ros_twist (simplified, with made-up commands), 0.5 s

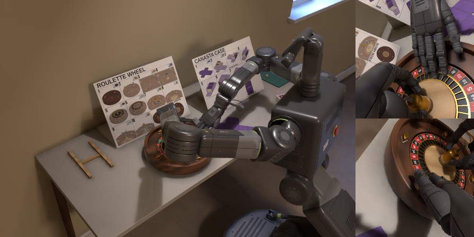R 387 28 819, -6 -16 -99, 38 91 -17, 30, tips 55 104 74, 27 143 97, 5 154 101, -18 145 97, -40 123 85. L 465 183 861, 0 1 -100, -35 94 1, 28, tips 15 -25 124, 24 -67 126, 6 -69 125, -10 -40 66, -21 -39 59. Base. Camera -211 1104 1824, 48 -64 -60, -80 -60 1

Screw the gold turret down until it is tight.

right_twist: {linear: {x: 0.000, y: 0.000, z: 0.000}, angular: {x: 0.00, y: 0.00, z: 0.00}}
right_gripper: {position: 0.031}
right_thumb: {thumb_x: 0.000, thumb_y: 0.000, thumb_z: 0.000}
right_index: {index_x: 0.000, index_y: 0.000, index_z: 0.000}
right_middle: {middle_x: 0.000, middle_y: 0.002, middle_z: -0.001}
right_ring: {ring_x: 0.000, ring_y: 0.000, ring_z: 0.000}
right_little: {little_x: 0.000, little_y: 0.000, little_z: 0.000}
left_twist: {linear: {x: 0.000, y: 0.000, z: 0.000}, angular: {x: 0.00, y: 0.00, z: -0.18}}
left_gripper: {position: 0.021}
left_thumb: {thumb_x: 0.000, thumb_y: 0.002, thumb_z: 0.000}
left_index: {index_x: 0.000, index_y: 0.008, index_z: 0.001}
left_middle: {middle_x: 0.000, middle_y: 0.020, middle_z: 0.000}
left_ring: {ring_x: 0.000, ring_y: 0.000, ring_z: 0.000}
left_little: {little_x: 0.000, little_y: 0.000, little_z: 0.000}
cmd_vel: {linear: {x: 0.000, y: 0.000}, angular: {z: 0.000}}
